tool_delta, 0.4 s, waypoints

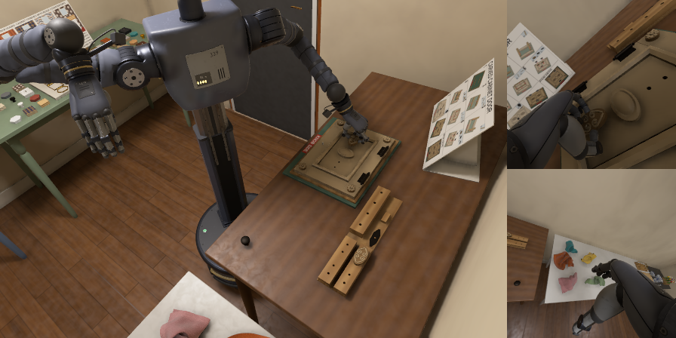R -375 489 606, 0 100 0, 38 0 -93, 96, tips 15 -12 123, 21 106 124, 4 106 125, -13 107 122, -28 104 102. L 305 1010 1068, 0 100 0, -79 0 62, 20, tips 17 -23 106, 17 -70 108, 7 -45 63, -10 -43 56, -22 -41 51. Base. Camera 1052, -8 72 68, 99 11 0

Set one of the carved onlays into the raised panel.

R500500500t500500500 L501499503501503500485t500492498i502510496m500500500r500500500l501501501 B500500500
